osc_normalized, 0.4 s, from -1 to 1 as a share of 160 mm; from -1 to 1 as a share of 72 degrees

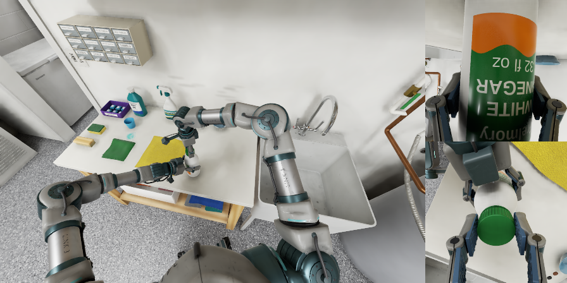R 542 -40 1067, 1 1 -100, 99 14 1, 42. L 546 -53 949, 30 -82 -49, 93 36 -3, 71. Base. Head -16 51. Camera 71 -20 1709, 60 -17 -78, -27 -96 0

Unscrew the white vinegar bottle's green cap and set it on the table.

[0.000, 0.000, 0.000, -0.002, -0.003, 0.489, 0.32, 0.003, -0.001, 0.000, 0.002, -0.001, 0.001, -0.37, 0.000, 0.000, 0.000, 0.000, 0.000]
